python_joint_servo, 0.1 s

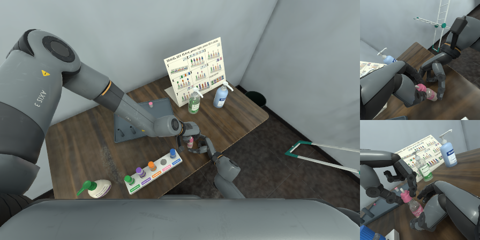R joints -22 17 -28 87 -40 17 116, 422 -64 39, 24 88 -40, 97 -26 1, 54, tips 17 11 124, 27 82 125, 6 82 124, -13 40 66. L joints 91 32 -133 105 -15 -21 121, 419 -55 96, 1 -1 -100, -50 87 -1, 16, tips 16 -30 123, 25 -62 124, 6 -63 124, -14 -43 56. Torso joints 737. Base. Head 0 57. Camera 120 0 728, 55 0 -84, 0 -100 0
right.servo_j([-0.385, 0.297, -0.494, 1.511, -0.696, 0.288, 2.016])
right.gripper.move(0.054)
right.move_thumb(0.017, 0.011, 0.124)
right.move_index(0.027, 0.082, 0.125)
right.move_middle(0.006, 0.082, 0.124)
right.move_ring(-0.013, 0.040, 0.066)
left.servo_j([1.595, 0.553, -2.325, 1.830, -0.269, -0.367, 2.117])
left.gripper.move(0.016)
left.move_thumb(0.016, -0.030, 0.123)
left.move_index(0.025, -0.062, 0.124)
left.move_middle(0.006, -0.063, 0.124)
left.move_ring(-0.014, -0.043, 0.056)
torso.move(0.737)
base.move(0.000, 0.000, 0.000)
head.move(-0.002, 0.994)

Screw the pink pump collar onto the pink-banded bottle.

right.servo_j([-0.386, 0.293, -0.496, 1.511, -0.698, 0.285, 2.013])
right.gripper.move(0.045)
right.move_thumb(0.017, 0.016, 0.124)
right.move_index(0.027, 0.077, 0.125)
right.move_middle(0.006, 0.077, 0.124)
right.move_ring(-0.014, 0.040, 0.066)
left.servo_j([1.570, 0.558, -2.318, 1.816, -0.285, -0.365, 2.113])
left.gripper.move(0.001)
left.move_thumb(0.019, -0.051, 0.116)
left.move_index(0.024, -0.051, 0.121)
left.move_middle(0.006, -0.051, 0.119)
left.move_ring(-0.013, -0.043, 0.056)
